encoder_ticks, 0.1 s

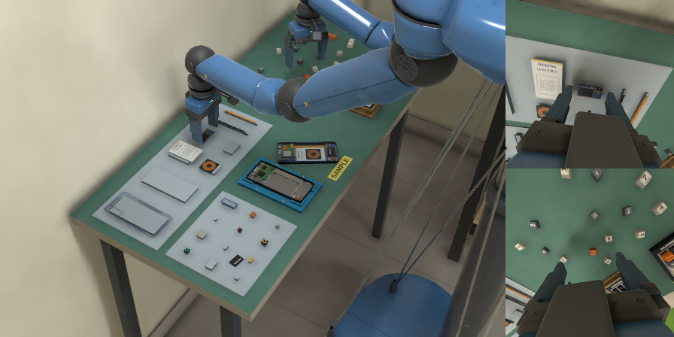R joints 2 26 78 0 -104 28, 590 -235 967, 0 0 -100, -50 -87 0, 94. L joints -7 41 46 0 -87 11, 656 144 928, 0 0 -100, 7 -100 0, 63. Torso joints 794. Base. Camera -253 1144 2128, 42 -57 -71, -80 -60 0
2073,2346,2934,2049,862,2365,94,1967,2512,2571,2048,1063,2173,63,794,0,0,2048

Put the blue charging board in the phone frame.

2073,2347,2933,2049,862,2365,94,1966,2518,2541,2048,1085,2180,63,794,0,0,2048
